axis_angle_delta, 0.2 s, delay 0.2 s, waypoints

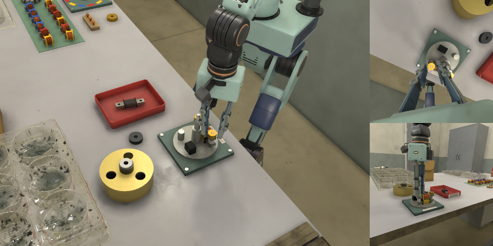R 498 151 87, 0 0 -100, 34 -94 0, 29. Base. Camera 1084 451 755, -59 -39 -71, -59 80 5

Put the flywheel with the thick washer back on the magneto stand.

position: 0.0 0.0 2.7; rotation: 0.00 0.00 1.00 9.5
base: 0.0 0.0 0.0
